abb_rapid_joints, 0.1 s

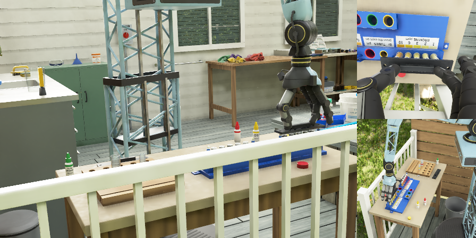R joints -2 68 2 101 -9 11 -60, 669 35 123, 0 0 -100, 32 95 0, 75, tips 0 -49 176, 30 99 175, 0 49 178, -30 95 176. Torso joints 879. Camera 1372 -1140 432, -72 66 -21, 68 73 -5
MoveAbsJ [-1.6,68.2,2.0,101.0,-9.0,10.7,-60.4], vmax, fine, tool0;
g_MoveTo 75.2;
Set_thumb [0.0,-49.2,175.9];
Set_index [30.3,98.6,175.0];
Set_middle [0.0,49.3,178.0];
Set_ring [-30.3,95.1,175.9];
Set_torso [879.4];

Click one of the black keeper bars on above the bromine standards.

MoveAbsJ [-1.6,69.0,1.9,100.5,-9.0,10.4,-60.3], vmax, fine, tool0;
g_MoveTo 60.8;
Set_thumb [0.0,-43.1,175.7];
Set_index [30.3,98.9,175.0];
Set_middle [0.0,40.2,177.4];
Set_ring [-30.3,94.7,176.1];
